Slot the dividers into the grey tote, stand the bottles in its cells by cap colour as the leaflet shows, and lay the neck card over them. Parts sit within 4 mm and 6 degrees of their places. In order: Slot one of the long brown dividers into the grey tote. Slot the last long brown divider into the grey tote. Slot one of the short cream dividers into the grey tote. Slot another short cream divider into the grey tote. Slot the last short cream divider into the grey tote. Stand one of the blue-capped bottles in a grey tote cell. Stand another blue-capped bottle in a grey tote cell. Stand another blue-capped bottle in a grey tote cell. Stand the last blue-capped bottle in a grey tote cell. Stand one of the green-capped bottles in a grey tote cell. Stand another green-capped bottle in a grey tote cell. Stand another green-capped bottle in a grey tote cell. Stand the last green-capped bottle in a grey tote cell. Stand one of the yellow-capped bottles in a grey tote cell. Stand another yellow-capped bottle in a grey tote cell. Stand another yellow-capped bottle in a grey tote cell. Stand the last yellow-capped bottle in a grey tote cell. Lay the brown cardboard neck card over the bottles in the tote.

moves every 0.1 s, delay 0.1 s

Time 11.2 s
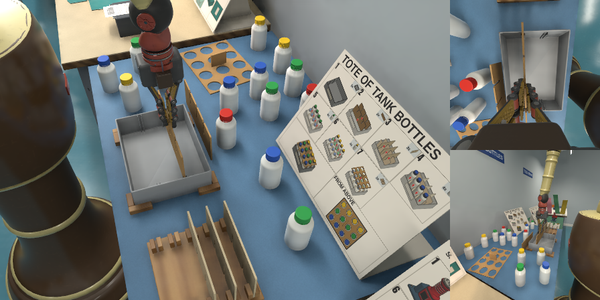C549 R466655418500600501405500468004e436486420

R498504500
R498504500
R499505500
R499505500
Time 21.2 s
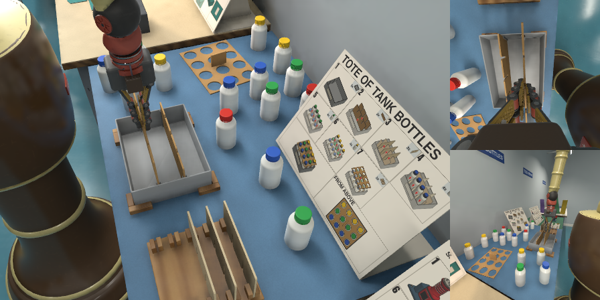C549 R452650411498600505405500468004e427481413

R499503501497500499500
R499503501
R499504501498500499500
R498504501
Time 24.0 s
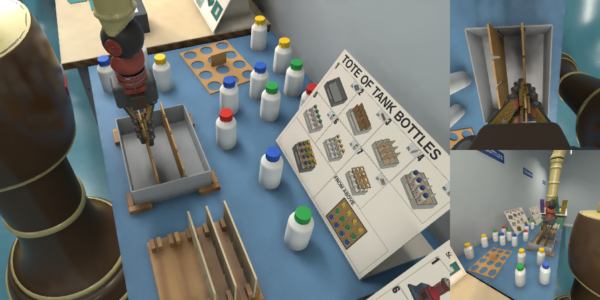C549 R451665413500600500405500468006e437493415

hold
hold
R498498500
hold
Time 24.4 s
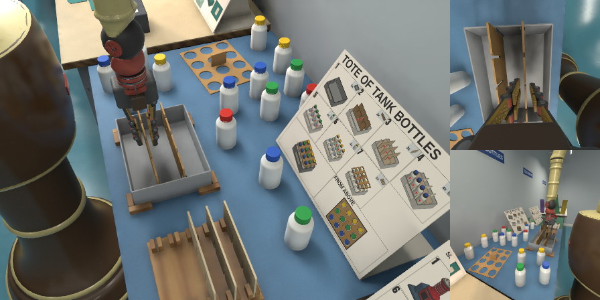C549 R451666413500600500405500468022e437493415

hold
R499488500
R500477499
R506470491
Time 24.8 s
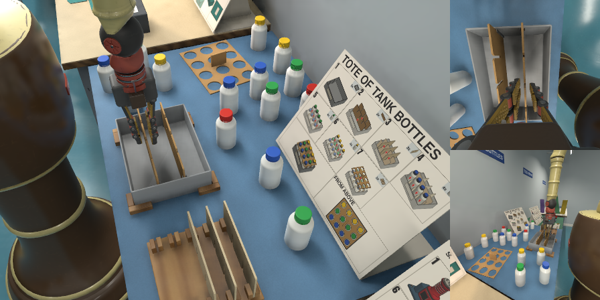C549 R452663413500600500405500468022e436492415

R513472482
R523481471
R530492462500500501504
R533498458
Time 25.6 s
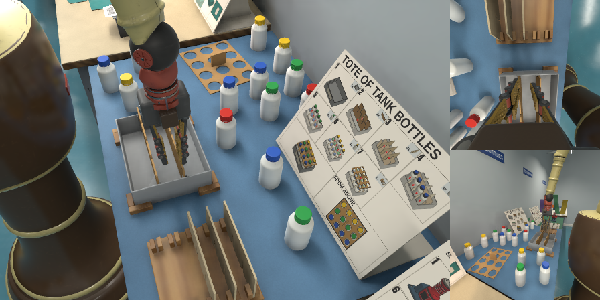C549 R475653383500600501405500468026e435488397

R532497459
R533497459
R533498459499500500503
R532498459
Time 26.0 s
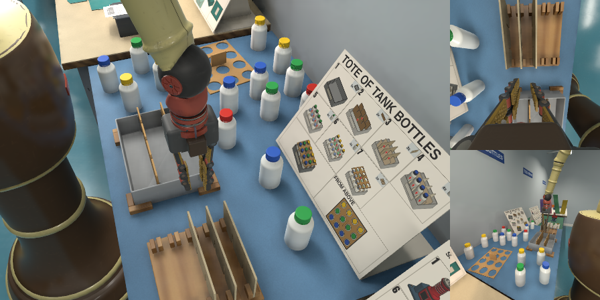C549 R489653365499600501405500468026e439495388

R532497460
R530497462499501499500
R528497465499501499497
R521497472
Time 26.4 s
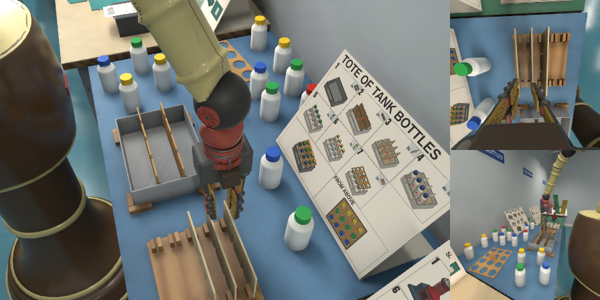C549 R502653348499600501405500469029e443503380

R514497482
R506498492
R502497498499500499505
hold
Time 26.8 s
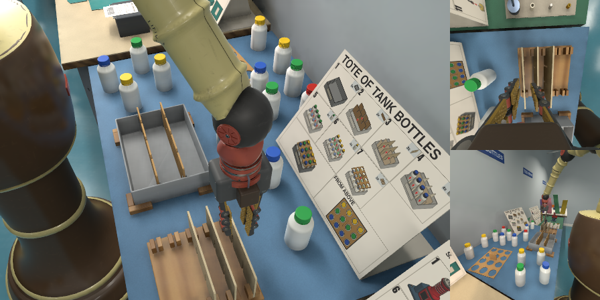C549 R506652342500600500405500469024e444506378

R499498500
hold
hold
hold
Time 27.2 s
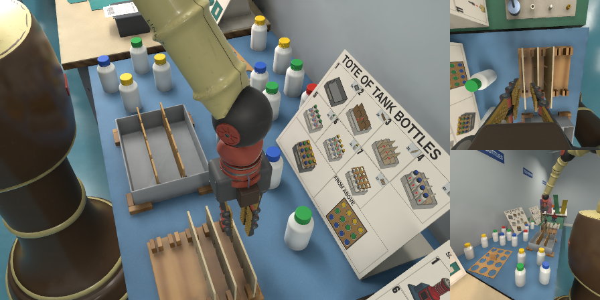C549 R506652342500600500405500469024e444506378

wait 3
R499498501
hold
hold
R498497501
hold
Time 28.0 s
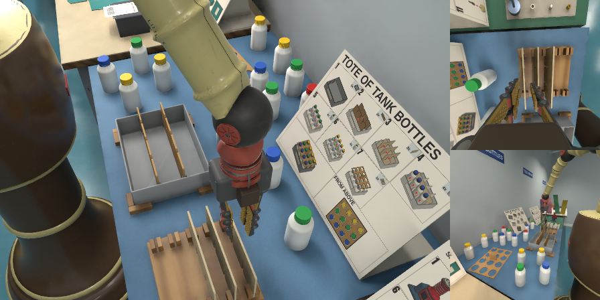C549 R506652342500600500405500469024e444506378

hold
R499498501
R499500501
R500506501
R500512500
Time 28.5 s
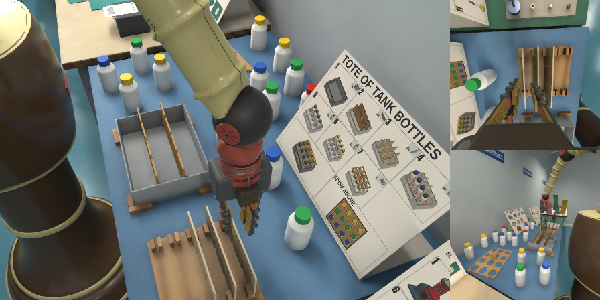C549 R506653342500600500405500469024e444507378

R500517500
R500518500500499500476
R499516501
R499513501
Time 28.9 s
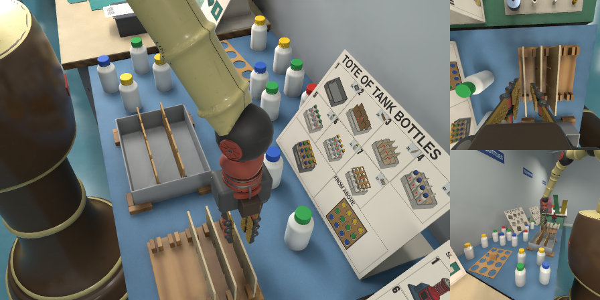C549 R507661342499600500405500468024e446512377

R498507501
hold
hold
hold
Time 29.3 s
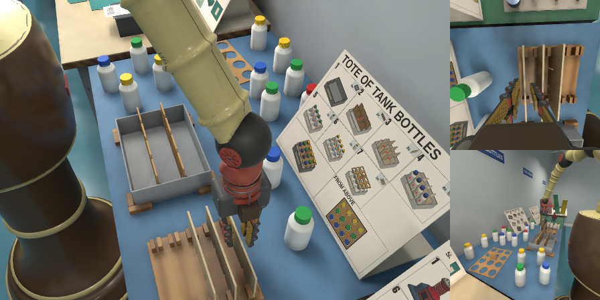C549 R507664342500600500405500468024e447515377

R499498501
hold
hold
hold
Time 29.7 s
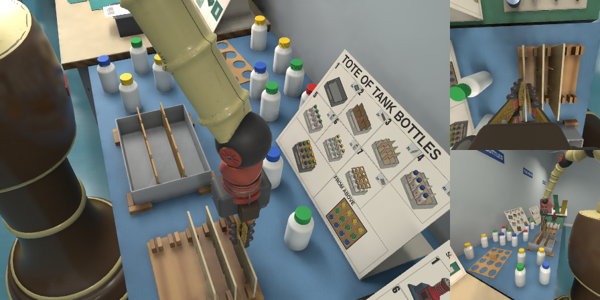C549 R507664342500600500405500468004e447515377

R499487500
R498475501
R497461503500495500500
R493456508500489500500
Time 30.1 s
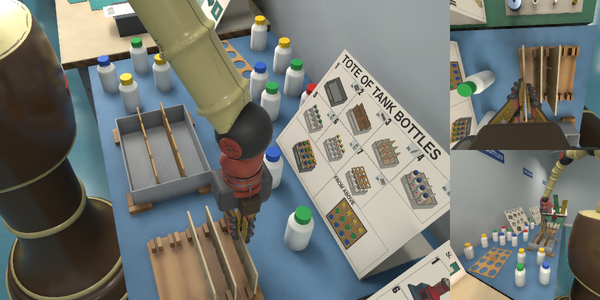C549 R507658342500600500405500468004e446511377

R489457517500485501500
R484464525500483502500
R480473531500482502500
R478480533500482502500
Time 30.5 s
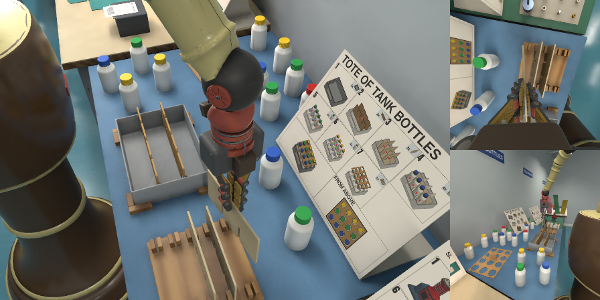C549 R501640352500600499417499444004e438493386

R476487535500483502500
R477491535501483501500
R477495535501483501500
R477496534501482501500
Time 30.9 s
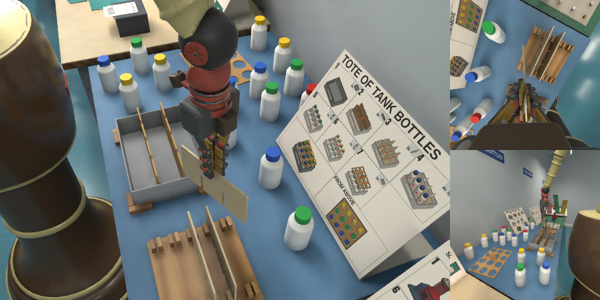C549 R492636367499600499434498425004e434484394

R477497534501482502500
R478497534501483502500
R477498534501483501500
R477498534500483501500
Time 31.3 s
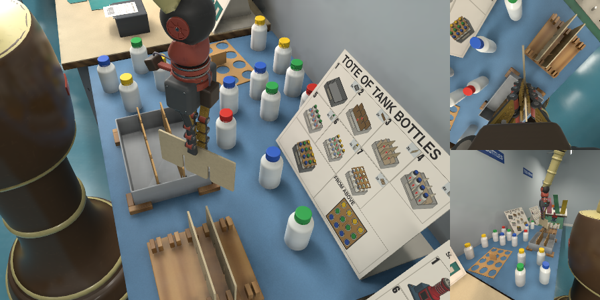C549 R483636382497600499455498411004e430479402

R478498534500483501500
R478498534501482501500
R477498534501482502500
R477498534501483502500
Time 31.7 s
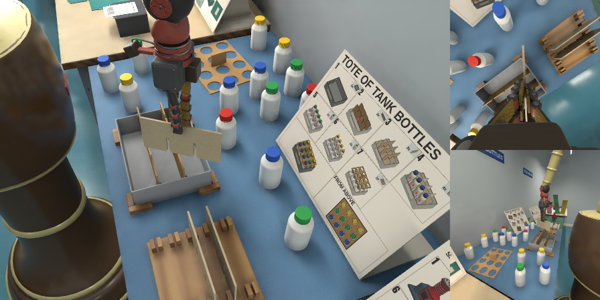C549 R475636394496600498477497403004e428476408

R477499535501483501500
R476499536502483501500
R476499537502483501500
R475500538501483501500
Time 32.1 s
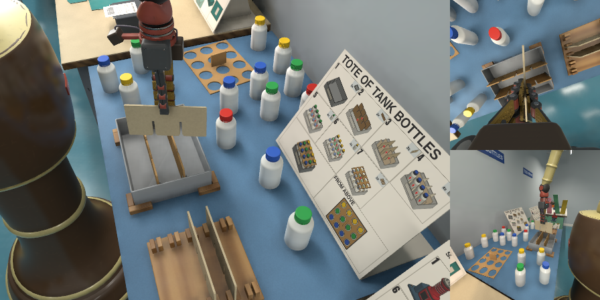C549 R465636411495600498506498400004e424472419

R475501538501483501500
R476503537502484502500
R481505528502488502500
R487506518501492501500
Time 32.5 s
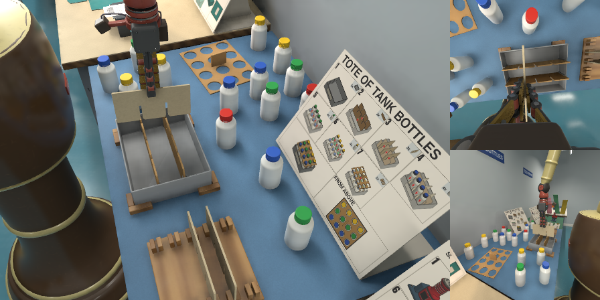C549 R455638427493600497528499404004e422472428

R494504508501496500500
hold
R499499499
hold
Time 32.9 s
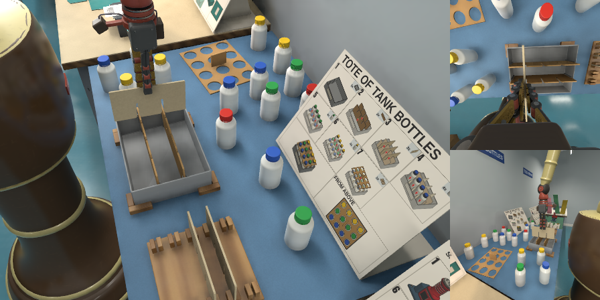C549 R454639429493600498532500405004e422472429

hold
R499499500
hold
R499499499
hold
R499499499
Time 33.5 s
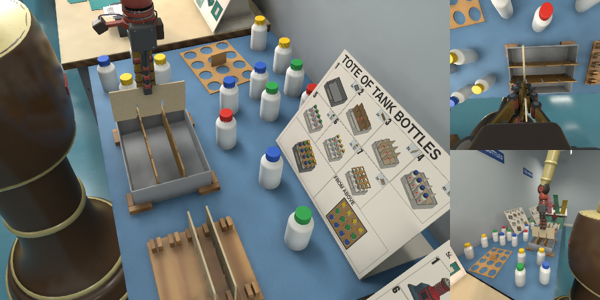C549 R454639429493600498531500405004e422472429

hold
hold
Re512500500
R500501499
R501504498
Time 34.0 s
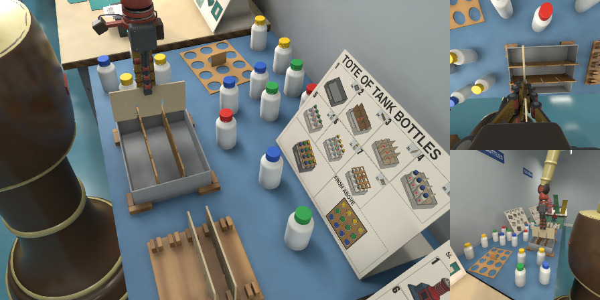C549 R454640428493600498531500405004e424472429

R501504498
R500504499e509505500
R499504499e509505500
R499504500e508505501
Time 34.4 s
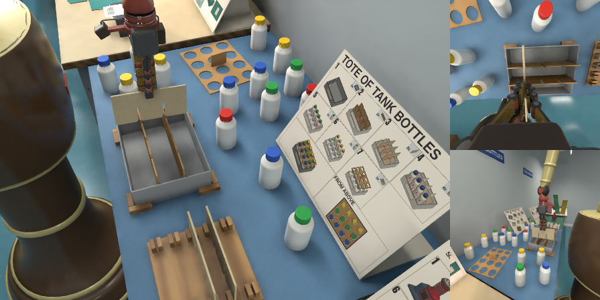C549 R455642428493600498531500405004e426474428

R498504500
R499504500
R499504500
R499504500
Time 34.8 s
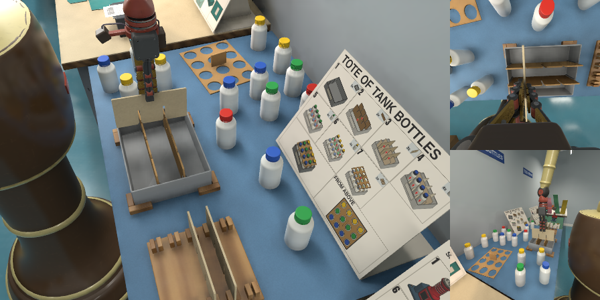C549 R455644428493600498531500405004e428475428

R499504500
R499504499
R499504499
R499504500
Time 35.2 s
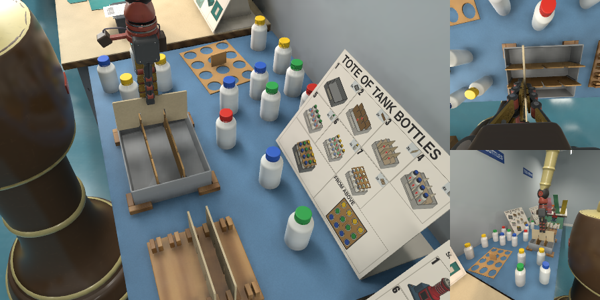C549 R455647428493600498531500405004e430477429

R499504500
R499504500
R500503500
R502502501
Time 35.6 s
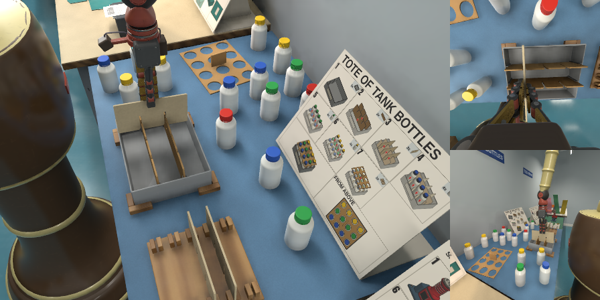C549 R455649428493600498531500405004e432480429

R502501501
R501501501
R500501500501500498500
R499502499
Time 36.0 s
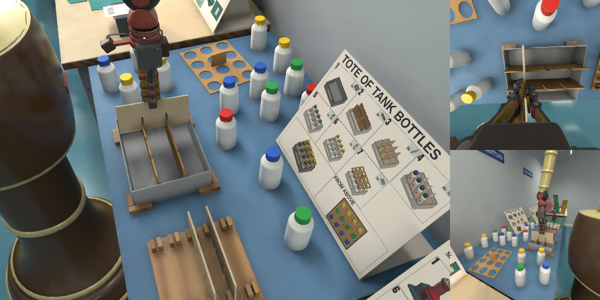C549 R456650428494600498531500405004e433481429

R498502499501500497500
R497503499501500497500
R497503499501500497500
R497504499501500498500
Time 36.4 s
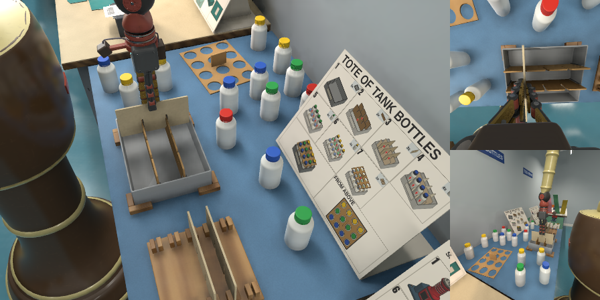C549 R455652428498600499531500405004e433481428

R497504499501500498500
R497504499
R497504499
R497504500
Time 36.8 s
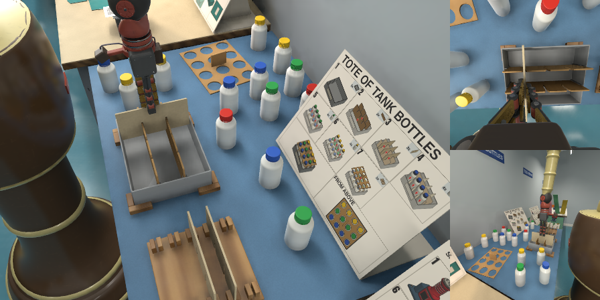C549 R454654428500600500531500405004e434483427

R498504500
R499504500
R499504500
R499504500
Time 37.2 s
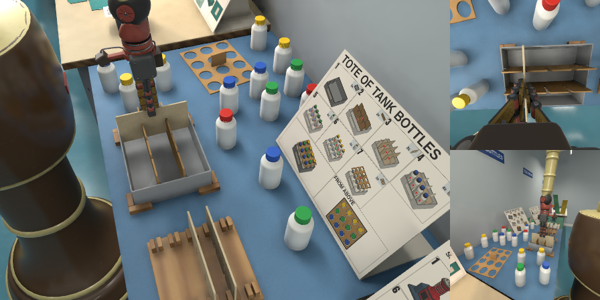C549 R454657428500600500531500405004e435485427

R499505500
R499505500
R499504500
R499504499
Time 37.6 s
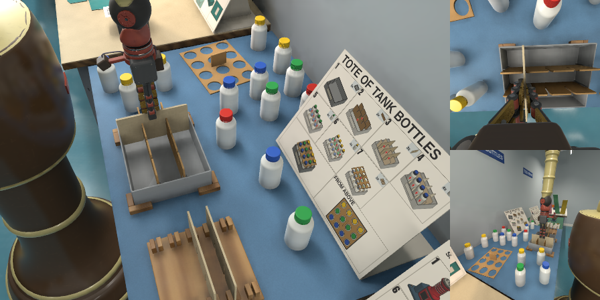C549 R454659428500600500531500405004e437487427

R499504499
R499504500
R499505500
R499505500
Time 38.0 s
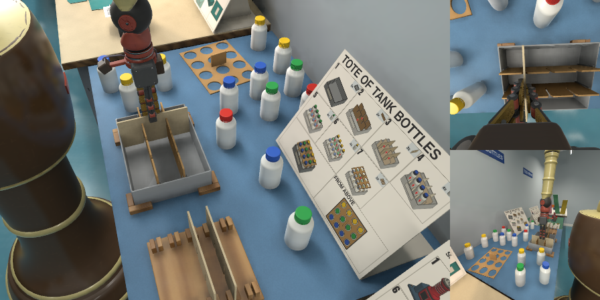C549 R454661428500600500531500405004e438489427

R499504500
R498504500
R498505500
R499504500500500500516
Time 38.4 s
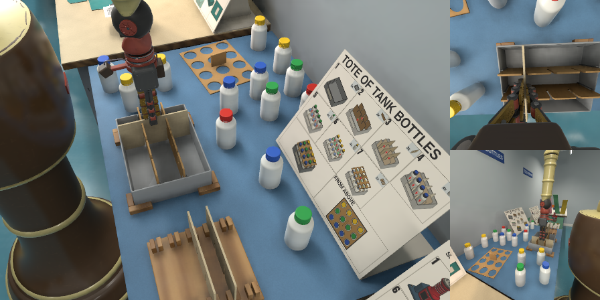C549 R454664428500600500531500405004e439491427

hold
R499501500
hold
hold
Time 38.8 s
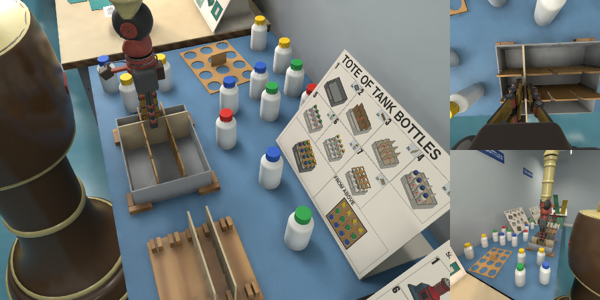C549 R454666428499600500531500405020e441493427

hold
hold
hold
hold
R499487500500501499500
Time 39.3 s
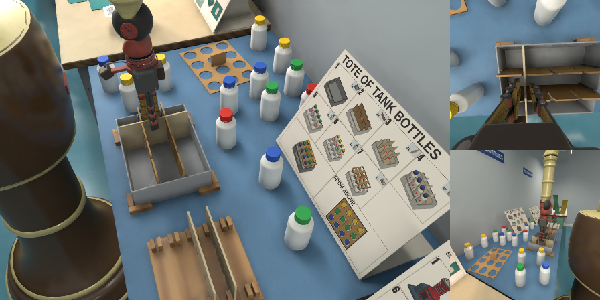C549 R454665428500600500531500405022e441493427

R500475499500503499500e484481499
R502465493500509500500
R504463486500514501500
R512471474500518500500
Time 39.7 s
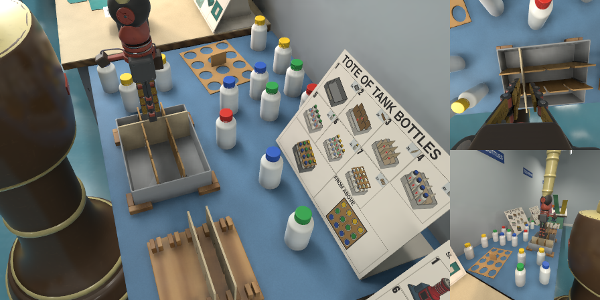C549 R455653425500600500520500402022e432482425

R517485465500519500500
R520495460500519501500
R520499460500518501504
R518500461500519500500
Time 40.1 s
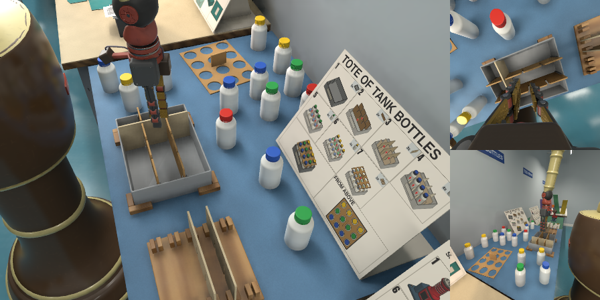C549 R463649409500600501493501400022e431481414

R517500463499519500500
R516500464499518500500
R517500465499518500504
R517500465499519499500
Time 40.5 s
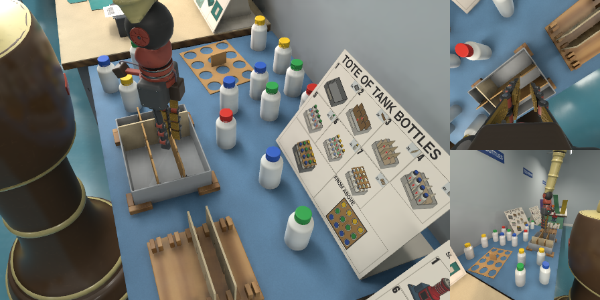C549 R470650393500600501466501406026e433484404

R517500465499519500500
R516500465499518500500
R517500465499518500500
R517500465499518499500
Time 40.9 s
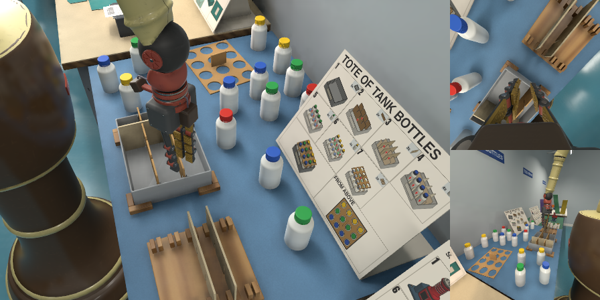C549 R478651378499600501441500419026e435488395

R517500464499519499503
R517499464499519500503
R517500463499518500503
R518500462499518499497
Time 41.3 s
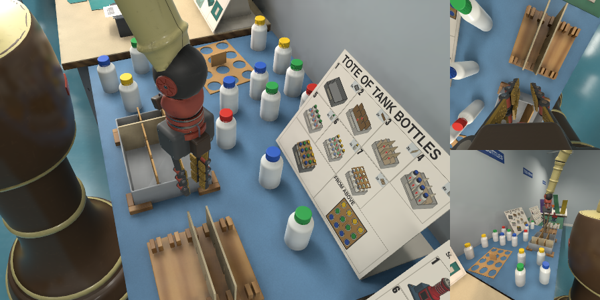C549 R484651364499600501424500436028e436492389

R519500461500518499500
R519499461500518500500
R518500462499517500500
R514500470499513499500
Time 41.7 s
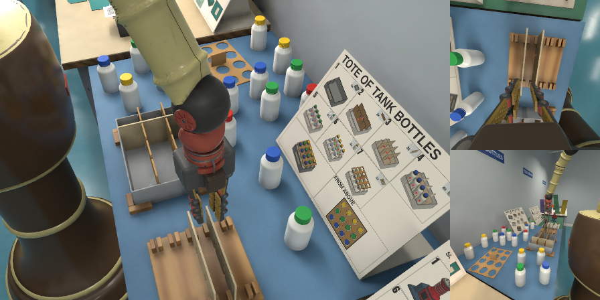C549 R494652345499600501408500461024e439500378

R509499480499509499500
R504498490
R501497497
hold
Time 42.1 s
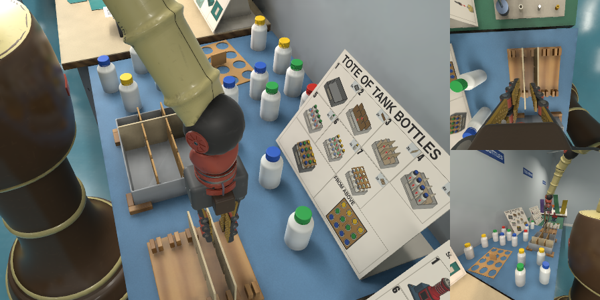C549 R496653339500600500405500469024e440503376

hold
hold
R499499500
hold
hold
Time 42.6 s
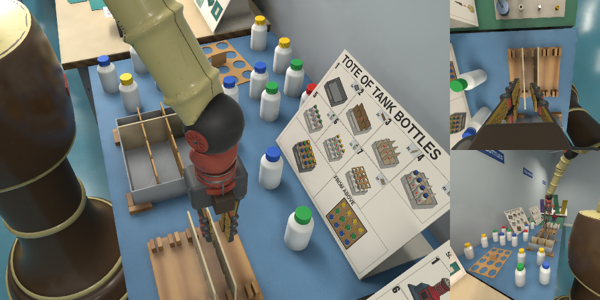C549 R496653339500600500405500468024e440503376

hold
hold
R499497501
R498497502
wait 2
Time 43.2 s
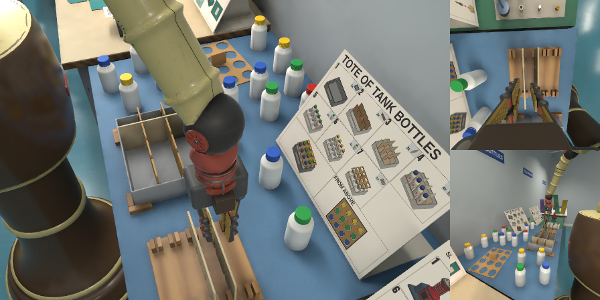C549 R496652339500600500405500468024e439502376

R499498500
hold
R500502500
R500509501500501500500
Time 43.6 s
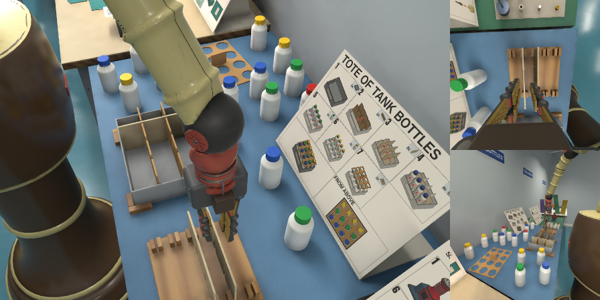C549 R497653339500600500405500468024e440503376

R500515501
R501517500
R500517500500500500477
R499516501
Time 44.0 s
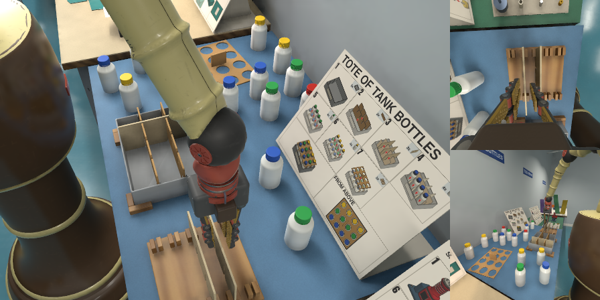C549 R497660339500600500405500469024e442507375

R499511501
hold
hold
hold
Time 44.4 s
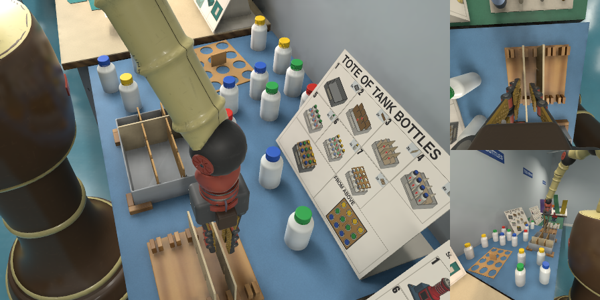C549 R497664339500600500405500469014e443511374

R498498500
hold
hold
hold
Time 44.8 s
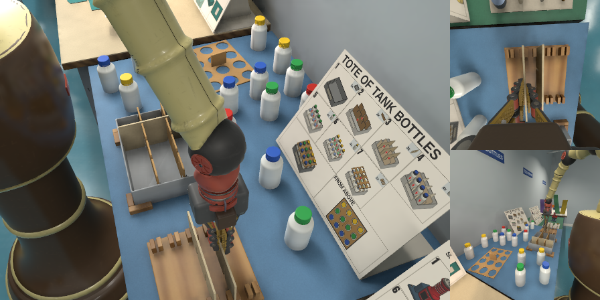C549 R497664339500600500405500469004e443511374

R499486501
R498474501500499500500
R497462505500494500500
R492459511500487501500
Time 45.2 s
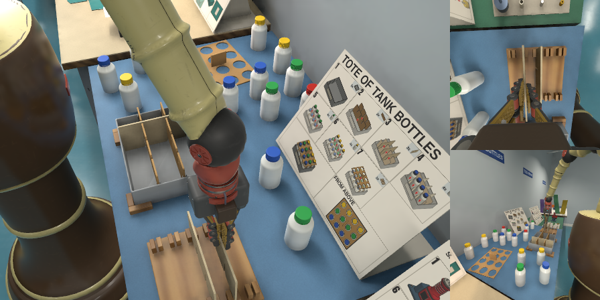C549 R497655340500600500406500466004e440504376

R489463519500483501500
R485471526500482501500
R483479530500481501500
R483483531500481502500
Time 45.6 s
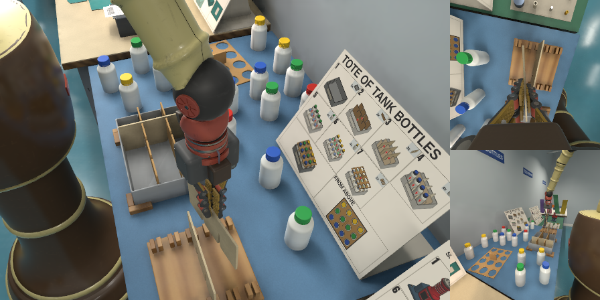C549 R492643348500600499416499446004e436494381

R482488532501481502500
R483489532501481501500
R482491531501482501500
R482492531500482502500
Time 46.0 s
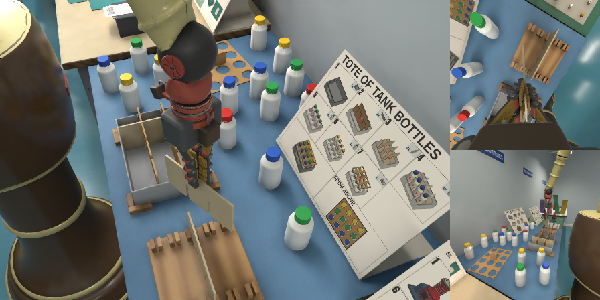C549 R486639362498600499435498424004e432486389

R482494531500482502500
R482494531501481501500
R482494531501481501500
R482494531501482501500
